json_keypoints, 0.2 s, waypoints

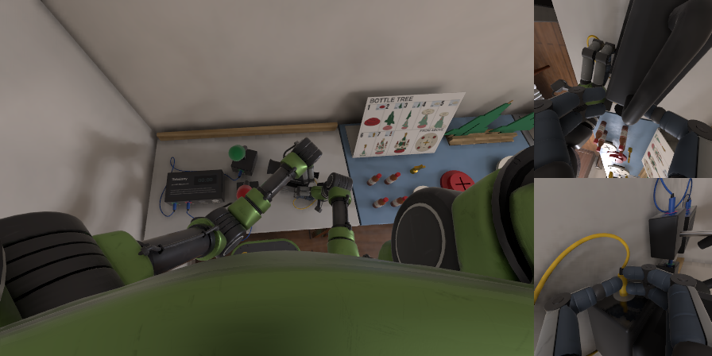R 363 -166 38, 17 76 -62, 15 60 78, 1, tips 0 -9 127, 12 9 132, -12 10 131. L 422 -204 155, -20 -19 -96, 98 -7 -19, 36, tips 0 24 129, 12 -29 130, -12 -29 131. Base. Camera 88 -6 984, 37 -3 -93, -9 -100 0
{"right": {"points": [343.6, -257.3, 112.4, 361.9, -172.0, 29.3, 365.1, -159.1, 46.1], "thumb": [0.0, -9.3, 126.6], "index": [11.5, 8.5, 131.7], "middle": [-11.5, 10.0, 131.4]}, "left": {"points": [446.0, -181.0, 270.5, 448.9, -206.0, 149.9, 394.4, -201.9, 160.5], "thumb": [0.0, 23.8, 128.6], "index": [11.5, -29.2, 130.4], "middle": [-11.5, -28.8, 130.5]}, "base": [0.0, 0.0, 0.000]}

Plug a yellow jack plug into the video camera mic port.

{"right": {"points": [346.4, -259.0, 111.9, 364.6, -173.2, 29.4, 367.7, -161.1, 45.0], "thumb": [0.0, 5.7, 114.6], "index": [11.5, -8.5, 119.7], "middle": [-11.5, -7.9, 120.4]}, "left": {"points": [439.9, -178.0, 256.2, 439.8, -201.9, 135.3, 385.1, -198.0, 147.6], "thumb": [0.0, 24.8, 131.5], "index": [11.5, -28.5, 130.2], "middle": [-11.5, -29.0, 130.5]}, "base": [-0.2, 0.1, 0.000]}
